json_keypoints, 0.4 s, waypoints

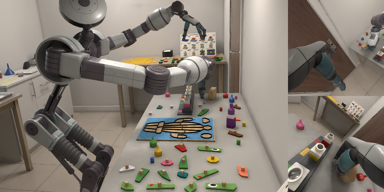R 754 303 24, 0 0 -100, -8 100 0, 3, tips 21 41 152, 24 75 154, 9 54 85. L 698 636 355, 0 0 -100, -96 30 0, 119, tips 22 14 152, 30 -130 154, 6 -130 154. Base. Camera 766 -1417 557, -21 93 -29, 98 20 -8
{"right": {"points": [753.9, 302.3, 144.3, 755.1, 291.2, 24.3, 753.2, 314.5, 24.4], "thumb": [21.3, 40.5, 152.4], "index": [24.5, 75.0, 154.2], "middle": [8.8, 53.6, 84.8]}, "left": {"points": [698.0, 635.9, 475.4, 632.0, 656.5, 355.2, 764.8, 615.5, 355.6], "thumb": [21.5, 13.6, 151.9], "index": [29.9, -129.6, 153.6], "middle": [5.8, -130.2, 154.5]}, "base": [0.0, 0.0, 0.000]}

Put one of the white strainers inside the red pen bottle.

{"right": {"points": [736.1, 311.9, 191.1, 736.5, 302.4, 71.1, 735.9, 322.4, 71.2], "thumb": [22.6, 50.1, 149.8], "index": [25.7, 66.1, 151.4], "middle": [8.9, 54.7, 79.9]}, "base": [0.0, -0.1, 0.000]}
